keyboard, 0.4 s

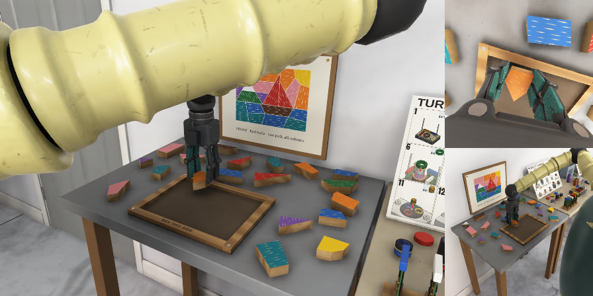R -56 397 808, 0 100 0, 86 0 -52, 47. Base. Camera 455, 0 38 93, 100 1 0

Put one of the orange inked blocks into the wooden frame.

> a2 f1 x5
